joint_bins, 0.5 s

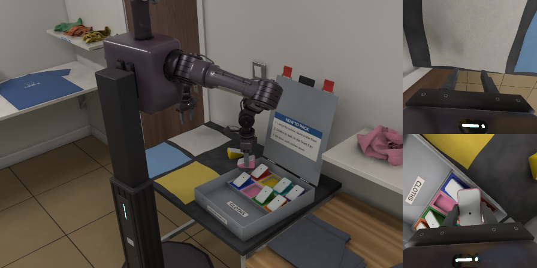R joints 54 74 -94 117 -59 -25 3, 305 -302 120, 0 0 -100, 84 55 0, 49. L joints 80 39 -121 81 -51 -3 37, 480 247 82, 0 0 -100, -99 13 0, 51. Torso joints 900. Base. Camera -971 -1297 1137, 62 62 -48, 68 -73 -6

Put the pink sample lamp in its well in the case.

121 157 121 135 149 132 30 108 128 128 128 128 128 128 128 120 128 128 128 128
